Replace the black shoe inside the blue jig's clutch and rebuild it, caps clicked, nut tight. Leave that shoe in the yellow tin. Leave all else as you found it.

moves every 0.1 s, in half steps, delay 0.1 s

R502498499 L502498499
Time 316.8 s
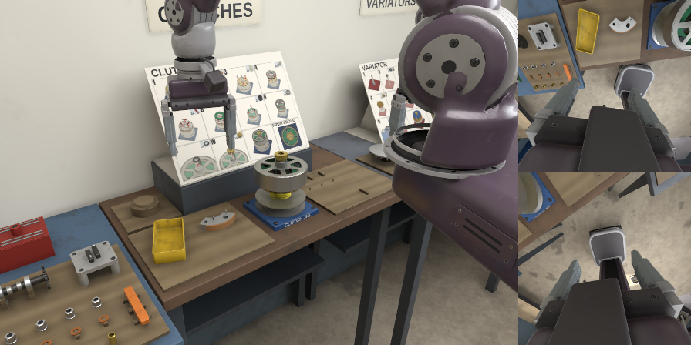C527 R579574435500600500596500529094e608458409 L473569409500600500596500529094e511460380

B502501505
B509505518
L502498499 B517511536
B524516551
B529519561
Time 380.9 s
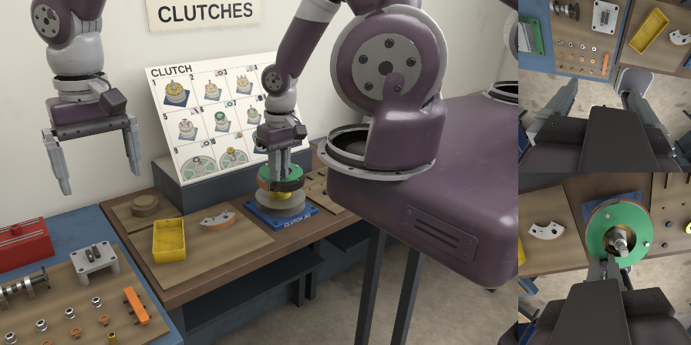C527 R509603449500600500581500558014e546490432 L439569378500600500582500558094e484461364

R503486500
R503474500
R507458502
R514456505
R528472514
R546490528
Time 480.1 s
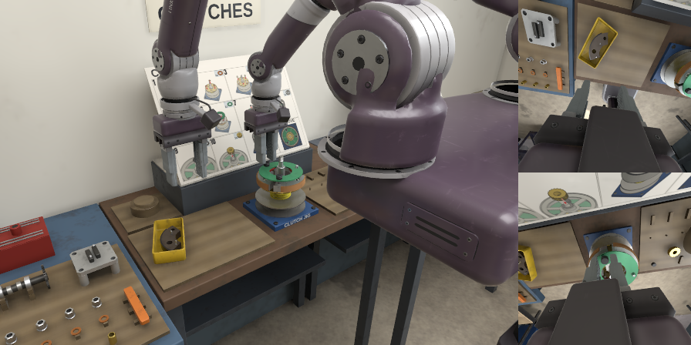C527 R501600467500600500581500558022e546496441 L463587416500600499581501558052e491472389

R502498499500500500478
hold
hold
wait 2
R504504499
R504510499
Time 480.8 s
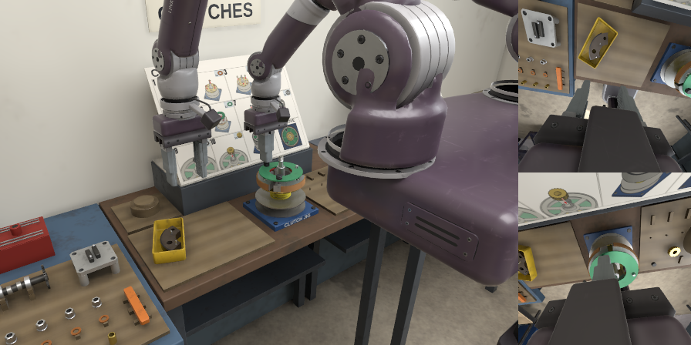C527 R501600467500600500581500558000e546496440 L463587416500600499581501558052e491472389

R503516500
R502518499
R502524499
R504528499
R504528499
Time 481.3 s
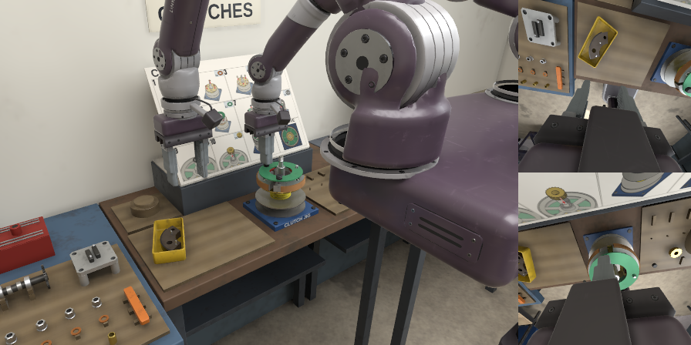C527 R501601467500600501581500558000e545498441 L464587415499600499581501558052e491472389

R503526500
R502516499
R502506499
R502498499
R502490499501500502524
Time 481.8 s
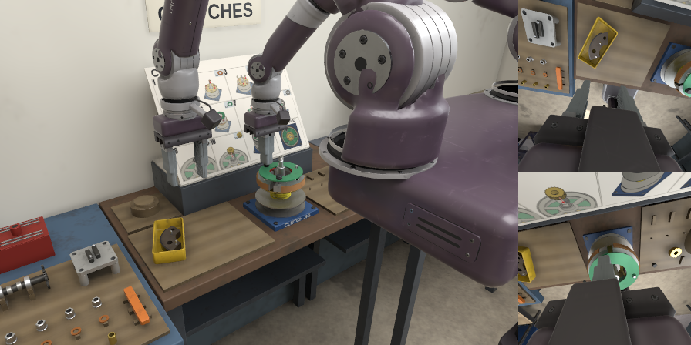C527 R501601467500600500581500558000e545498441 L463587416500600499581501558052e491472389

R502488499
hold
hold
hold
R503506500
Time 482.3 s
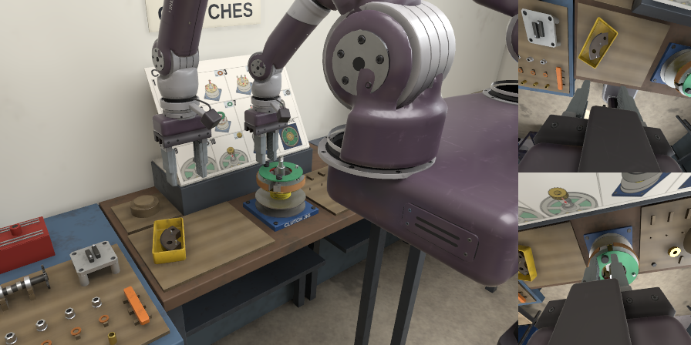C527 R501600466500600501581500559024e546496440 L463587416500600499581501558052e491472389

R503512500
R503512500
R502510499
hold
hold
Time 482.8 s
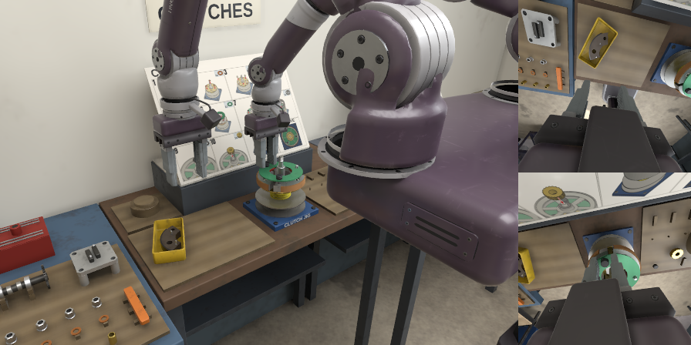C527 R501603467500600501581500558024e545498441 L463587416500600499581501558052e491472389

R504498499500500500476
hold
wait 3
R503496500
R503492500
hold
